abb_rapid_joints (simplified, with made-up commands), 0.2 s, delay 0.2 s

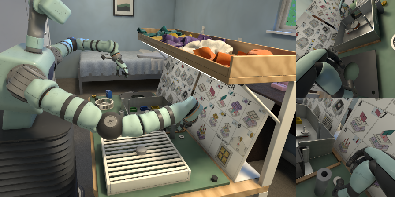R joints 67 42 -20 52 108 -87 8, 682 -240 56, -21 35 -91, 86 50 0, 21, tips 14 16 91, 14 63 92, 6 37 63. L joints 57 93 -38 114 122 -63 2, 499 285 146, 1 0 -100, -64 77 0, 19, tips 14 -17 90, 14 -61 92, 5 -36 62. Torso joints 158. Base. Camera 296 -978 521, 27 89 -37, 96 -27 4
T_ROB_R: MoveAbsJ [67.5,41.7,-20.0,51.8,107.6,-87.3,8.1], v10, fine, tool0;
T_ROB_R: g_MoveTo 21.3;
T_ROB_R: Set_thumb [14.1,16.0,90.7];
T_ROB_R: Set_index [13.8,63.0,91.9];
T_ROB_R: Set_middle [5.5,36.7,62.6];
T_ROB_L: MoveAbsJ [56.9,92.9,-37.6,114.4,122.0,-63.0,2.4], v10, fine, tool0;
T_ROB_L: g_MoveTo 19.0;
T_ROB_L: Set_thumb [13.7,-17.2,90.3];
T_ROB_L: Set_index [13.7,-61.3,91.6];
T_ROB_L: Set_middle [5.3,-36.4,62.1];
Set_torso [157.8];
Set_base [0.0,0.0,0.0];

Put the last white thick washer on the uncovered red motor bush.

T_ROB_R: MoveAbsJ [66.9,41.3,-20.0,51.7,107.0,-86.6,7.4], v20, fine, tool0;
T_ROB_R: g_MoveTo 21.2;
T_ROB_R: Set_middle [5.5,36.7,62.7];
T_ROB_L: g_MoveTo 19.4;
T_ROB_L: Set_thumb [13.8,-17.2,90.3];
T_ROB_L: Set_index [13.3,-61.3,91.6];
T_ROB_L: Set_middle [5.3,-36.5,61.8];
Set_base [0.0,0.1,0.0];
